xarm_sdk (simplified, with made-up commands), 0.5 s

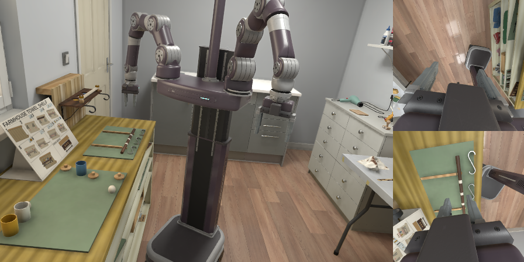R -53 -506 221, 0 0 -100, -50 86 0, 38. L 339 416 404, 0 0 -100, 0 -100 0, 94. Base. Camera 1270 550 739, -85 -38 -37, -44 89 10
right.set_servo_cartesian([-53.4, -505.8, 221.2, -180.0, -0.2, -149.7])
right.set_gripper_position(346)
left.set_servo_cartesian([338.8, 416.0, 403.9, -180.0, 0.1, 0.0])
left.set_gripper_position(850)
base.move(0.0, 0.0, 0.0)

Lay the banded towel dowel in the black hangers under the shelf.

right.set_servo_cartesian([-53.3, -506.2, 221.0, -180.0, -0.1, -149.7])
left.set_servo_cartesian([338.8, 415.6, 404.1, -179.9, 0.0, 0.0])
base.move(78.4, 38.3, -3.1)
